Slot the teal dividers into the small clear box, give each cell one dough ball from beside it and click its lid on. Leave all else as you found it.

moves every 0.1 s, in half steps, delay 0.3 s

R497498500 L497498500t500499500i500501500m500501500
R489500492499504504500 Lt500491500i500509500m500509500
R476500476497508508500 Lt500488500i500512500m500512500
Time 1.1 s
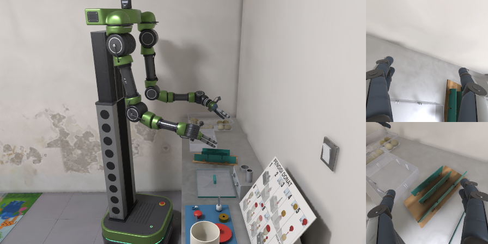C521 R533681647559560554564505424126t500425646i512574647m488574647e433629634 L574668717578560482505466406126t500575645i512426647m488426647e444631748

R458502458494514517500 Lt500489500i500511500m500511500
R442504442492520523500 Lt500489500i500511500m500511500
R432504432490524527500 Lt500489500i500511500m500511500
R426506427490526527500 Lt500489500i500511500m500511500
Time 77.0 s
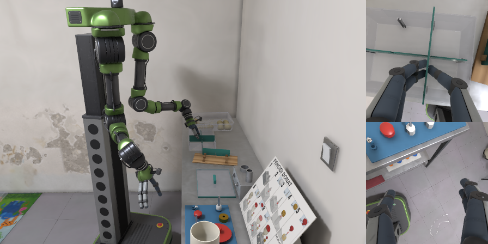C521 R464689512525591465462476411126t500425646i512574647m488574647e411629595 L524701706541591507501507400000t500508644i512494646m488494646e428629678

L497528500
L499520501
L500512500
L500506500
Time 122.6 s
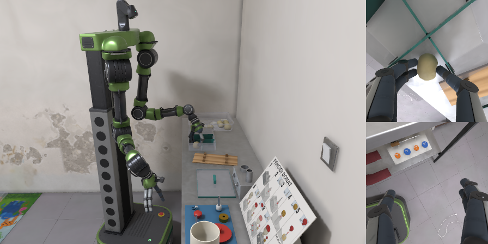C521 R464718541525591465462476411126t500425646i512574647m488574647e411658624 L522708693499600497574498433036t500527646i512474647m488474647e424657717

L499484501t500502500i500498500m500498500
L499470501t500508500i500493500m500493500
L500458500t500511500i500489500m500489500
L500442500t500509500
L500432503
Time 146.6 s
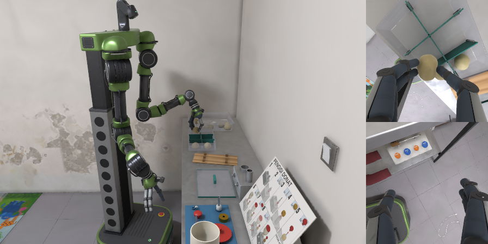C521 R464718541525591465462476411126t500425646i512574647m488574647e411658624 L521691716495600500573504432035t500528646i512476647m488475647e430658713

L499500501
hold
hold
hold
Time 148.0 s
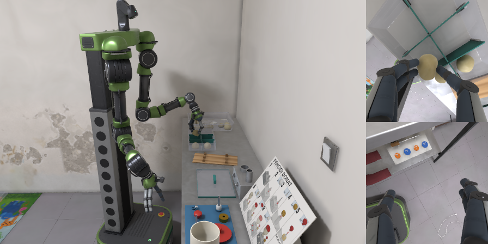C521 R464718541525591465462476411126t500425646i512574647m488574647e411658624 L521698715494600501573504431035t500528646i512476647m488475647e428658712

L499524501
L499512501
L499506501
hold
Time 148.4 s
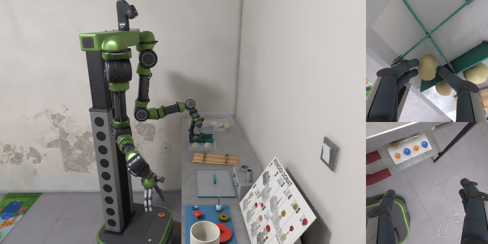C521 R464718541525591465462476411126t500425646i512574647m488574647e411658624 L521707715495600500573504431035t500528646i512476647m488475647e427658712

hold
hold
L497492500t500499500i500501500m500501500
L497484500t500503500i500496500m500496500
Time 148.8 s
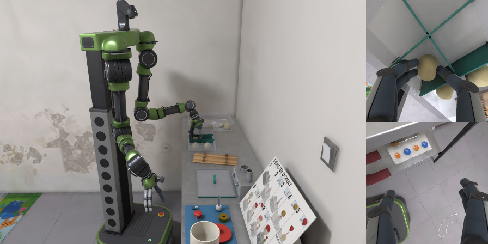C521 R464718541525591465462476411126t500425646i512574647m488574647e411658624 L521709715495600500573504431035t500527646i512476647m488475647e427658712

L497470500t500507500i500491500m500492500
L499458501t500507500i500490500m500491500
L500442500
L501432504
L511422520501504496500
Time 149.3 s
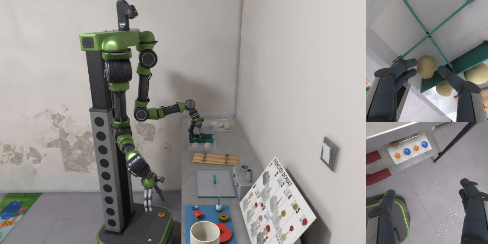C521 R464718541525591465462476411126t500425646i512574647m488574647e411658624 L521705715495600500573504431047t500533646i512469647m488469647e427658712

L524422541501508490500
L543442571506516483500
L558466595508522477500
L568486610510526473500
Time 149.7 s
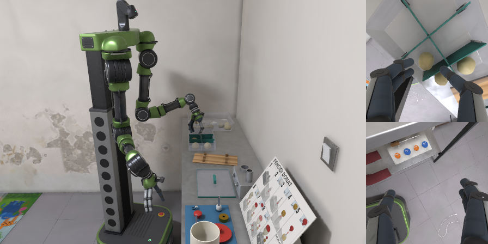C521 R464718541525591465462476411126t500425646i512574647m488574647e411658624 L523693718497600501571502430052t500535646i512466647m488466647e430658712

L572494614511528472500
L574498616513528473500
L574498616516530476500
L574500616518532479500
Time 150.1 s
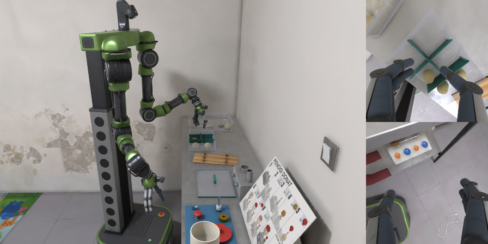C521 R464718541525591465462476410126t500425646i512574647m488574647e411658624 L534689734512599504561496421052t500535646i512466647m488466647e441659714

L571502616521534482500
L572506614524534484500
L571508613527534487500
L572508612528534489500
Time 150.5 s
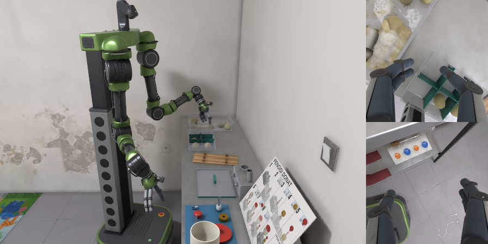C521 R464718541525591465462476410126t500425646i512574647m488574647e411658624 L547689754526596510545497411052t500535646i512466647m488466647e453659721

L569512609528534491500
L568526599525530494500
L564542586521524496500
L554552562514516497500
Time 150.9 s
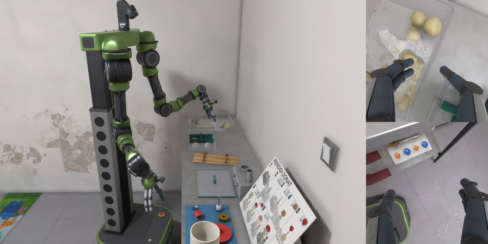C521 R465718541525591465462476411126t500425646i512574647m488574647e411658624 L560691773535592518527509404052t500535646i512466647m488466647e466655731

L541554541
L527544521
L514532511
L507518504501500499500
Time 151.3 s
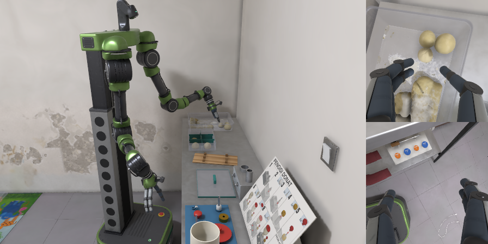C521 R465718541525591465462476411126t500425646i512574647m488574647e411658624 L570699786539589522516518403052t500535646i512466647m488466647e476650739

L504510501
hold
hold
hold
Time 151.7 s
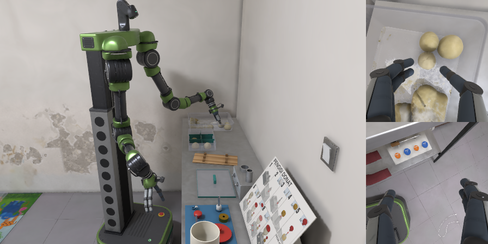C521 R464718541525591465462476411126t500425646i512574647m488574647e411658624 L572703787539589523516518403052t500535646i512466647m488466647e478649741

hold
hold
hold
L496496499
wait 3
L504514501
L511530506
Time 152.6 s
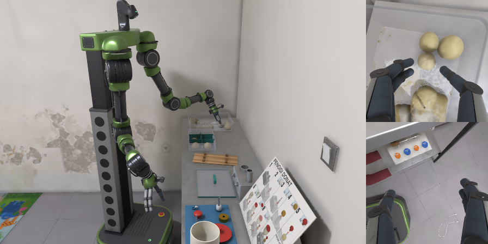C521 R464718541524591465462476411126t500425646i512574647m488574647e411658624 L572703787539589523516518403052t500535646i512466647m488466647e478649740

L514540508
L514538508
L510526507
L506518503
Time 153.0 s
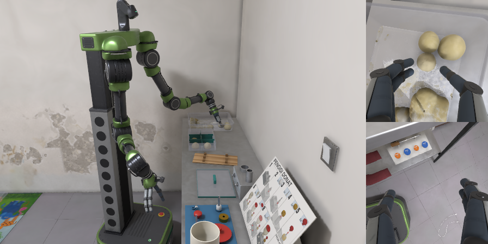C521 R464718541525591465462476411126t500425646i512574647m488574647e411658624 L574708788539589523516518403052t500535646i512466647m488466647e479648742

L504510501
hold
hold
Lt500501500
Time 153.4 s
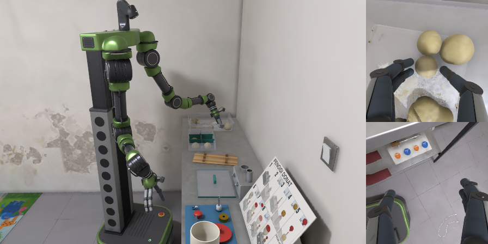C521 R464718541524591465462476411126t500425646i512574647m488574647e411658624 L575712789539589523516518403052t500535646i512466647m488466647e481646743

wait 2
Lt500495500i500505500m500506500
L497500500
Lt500495500i500505500m500506500
Lt500495500i500505500m500506500
Lt500495500i500505500
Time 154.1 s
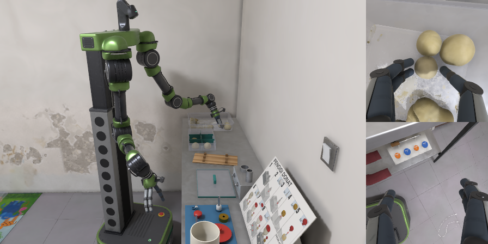C521 R464718541524591465462476411126t500425646i512574647m488574647e411658624 L576712789539589523516518403048t500533646i512468647m488468647e482646743

Lt500496499i500503499m500503499
Lt500493498i500506499m500506498
Li500504499
L499492499
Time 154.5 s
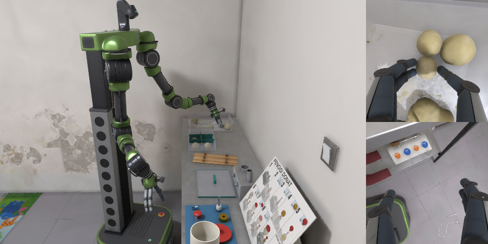C521 R464718541524591465462476411126t500425646i512574647m488574647e411658624 L576712789539589523516518403037t500528646i512473647m488473647e482646743

L499480499i500503499
L499462499
L499442499m500504499
L499436499i500503500
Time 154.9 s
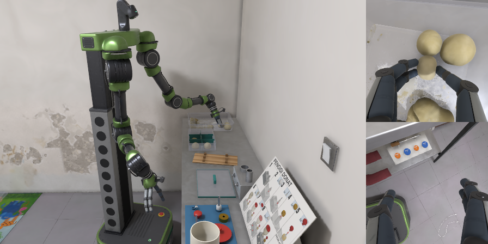C521 R465718541524591465462476411126t500425646i512574647m488574647e411658624 L576711789539589523516518403032t500524645i512475646m488476646e482646743

L499440499
L497454500t500496499i500503499m500504499
L497468500t500495499i500504499
L497480500
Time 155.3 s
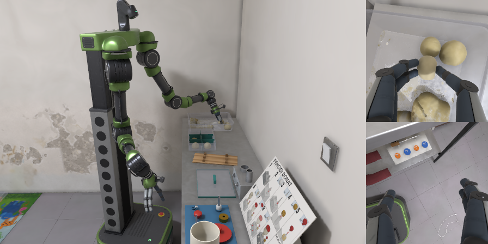C521 R464718541524591465462476411126t500425646i512574647m488574647e411658624 L576702789539589523516518403031t500524644i512476646m488477646e481647743

L499486499m500503500
L499490499t500498500i500501500
Lt500499500m500502500
hold
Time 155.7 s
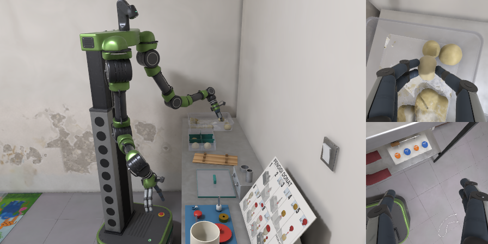C521 R464718541524591465462476411126t500425646i512574647m488574647e411658624 L576698789539589523516518403028t500523644i512477646m488478646e481647743

Lt500499500i500500501m500501500
Lt500500501
hold
Lt500499500
L497492497i500501499
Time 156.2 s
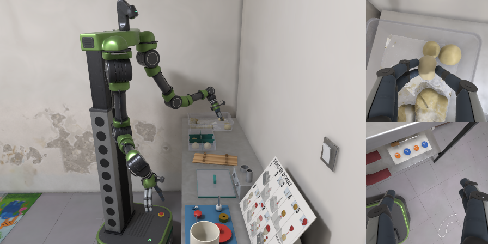C521 R464718541524591465462476411126t500425646i512574647m488574647e411658624 L576698789539589523516518403030t500524645i512476647m488477646e481647743

L493468490
L486444475497496500500
L474430443490488501500
L460436412482480504500
L450454388475472506500
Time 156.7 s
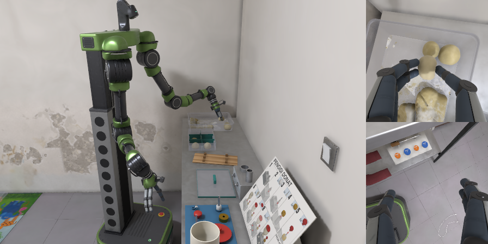C521 R465718541524591465462476411126t500425646i512574647m488574647e411658624 L575694788539589523516518403030t500524646i512476646m488477646e480647742

L445472377472468506500i500501500
L443486370472464509500
L442492369472464511500
L443496367476464516500
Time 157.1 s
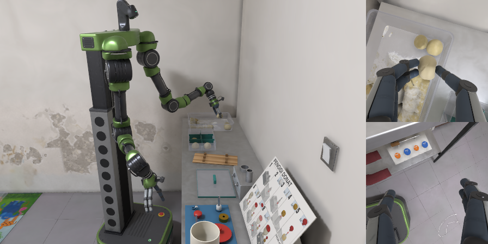C521 R464718541524591465462476411126t500425646i512574647m488574647e411658624 L568685772534592517529507405030t500524646i512476646m488477646e473652734

L443500367479466518500
L443502367483468520500
L442504369486468523500
L443504367487470524500
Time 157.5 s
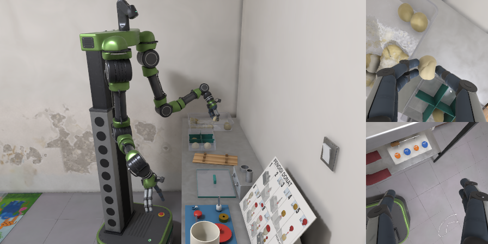C521 R464718541524591465462476411126t500425646i512574647m488574647e411658624 L558685749524597510549497413030t500524646i512476647m488477646e462657724

L445508371490472524500
L452516387492476523500
L462524411494480517500
L476528445496486513500
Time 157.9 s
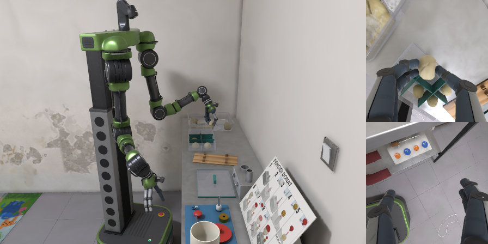C521 R464718541524591465462476411126t500425646i512574647m488574647e411658624 L549686727509599506564499423030t500524646i512476647m488477646e454659718

L486526472
L493520490
L496514499
hold
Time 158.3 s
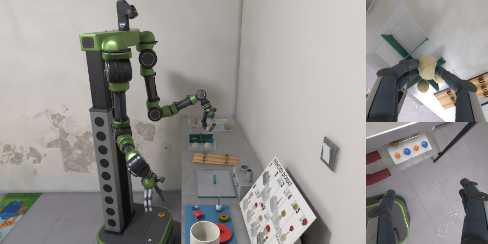C521 R464718541524591465462476411126t500425646i512574647m488574647e411658624 L544690715500600504571503429030t500524646i512476647m488477646e450659716

hold
hold
hold
hold
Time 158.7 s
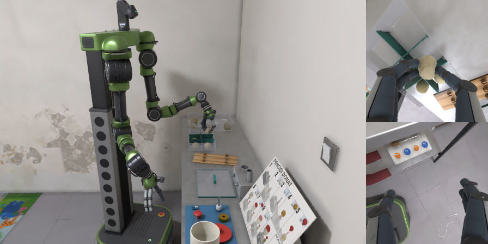C521 R464718541525591465462476411126t500425646i512574647m488574647e411658624 L544692715500600504571503429030t500524646i512476647m488477646e449659716

hold
L500498503
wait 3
L499504501
L500526500
L500554500
L500574500
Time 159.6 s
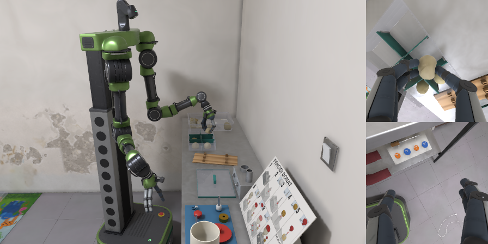C521 R464718541525591465462476411126t500425646i512574647m488574647e411658624 L544692715500600504571503429030t500524646i512477647m488477646e449659716

L499576501
L499562501
L497542500
L497524500
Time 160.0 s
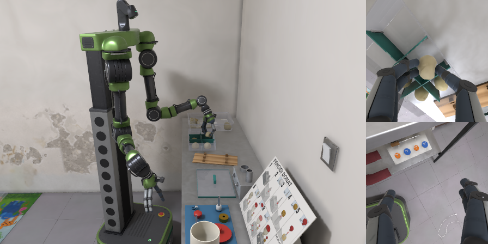C521 R464718541525591465462476411126t500425646i512574647m488574647e411658624 L544702715499600504571503429030t500524646i512477647m488477646e447659716

L497512500
L499506501
hold
hold
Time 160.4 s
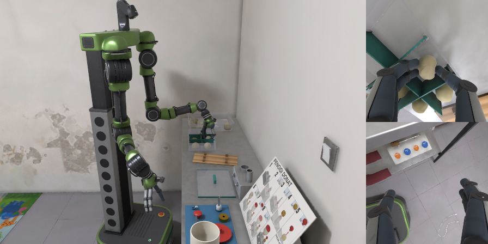C521 R464718541525591465462476411126t500425646i512574647m488574647e411658624 L544708715499600504571503429030t500524646i512477647m488477646e446659715

hold
L500492500t500501500i500499500m500499500
L500484500t500508500i500493500m500492500
L500470500t500515500i500486500m500485500
L497456500t500516500i500485500m500484500
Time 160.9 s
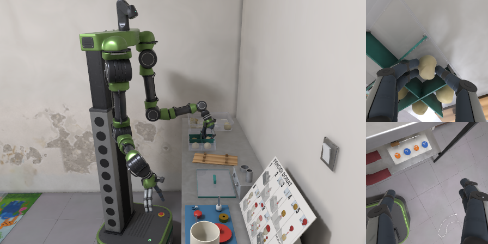C521 R464718541525591465462476411126t500425646i512574647m488574647e411658624 L544709715500600504571503429030t500524645i512476647m488477646e446659715

L497442500t500514500i500489500
L500430503t500509500
L507422518501498496500t500502500
L520422540501494490500t500499500
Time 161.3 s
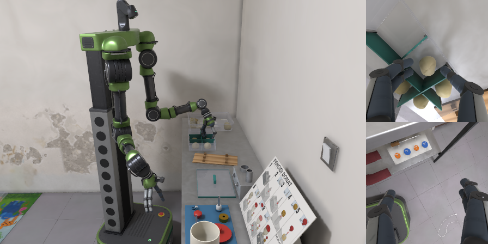C521 R464718541524591465462476411126t500425646i512574647m488574647e411658624 L544702715500600504571503429062t500540646i512462647m488462647e447659715

L537440571501490482500
L550464595501488476500
L558484612501486470500
L562494619501486470500
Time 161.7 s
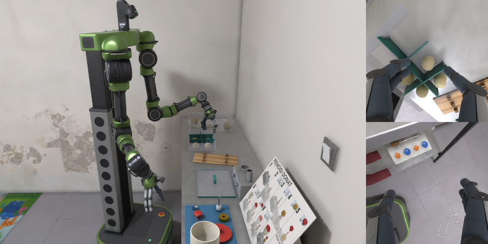C521 R464718541525591465462476411126t500425646i512574647m488574647e411658624 L547690720505600504572500431066t500543646i512460647m488460646e450659716

L564498620499486473500
L565500619499488476500
L565502619497490480500
L565506619494492483500
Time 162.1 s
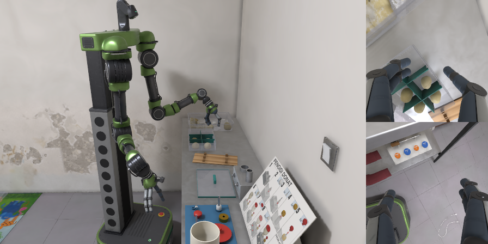C521 R464718541525591465462476411126t500425646i512574647m488574647e411658624 L558688739520598505577487437066t500542646i512460647m488460646e455658719

L565508619491492486500
L564512617491494489500
L564522609492494492500
L561534595493496493500
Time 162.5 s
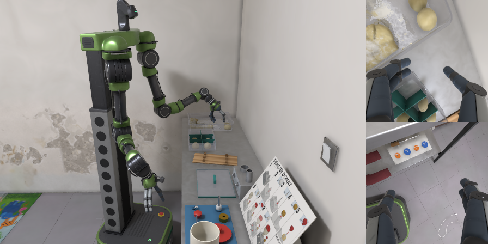C521 R464718541525591465462476410126t500425646i512574647m488574647e411658624 L570689759530595503578477442066t500542646i512460647m488460646e465656727

L552546566
L540550540497498497500
L524542516
L513530504
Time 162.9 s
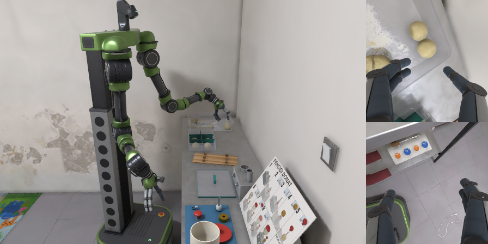C521 R465718541525591465462476411126t500425646i512574647m488574647e411658624 L580695776533594499579472445066t500542646i512460647m488460646e476650738

L506518497
L503510497
hold
hold
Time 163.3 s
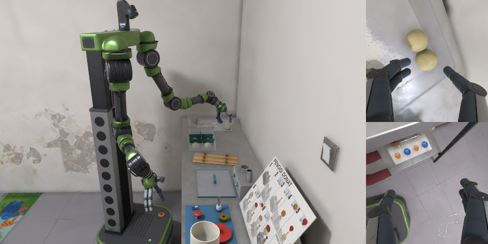C521 R464718541525591465462476411126t500425646i512574647m488574647e411658624 L584701778534594498579471446066t500542646i512460647m488460646e480648740

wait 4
L497496497
hold
hold
hold
L503516500
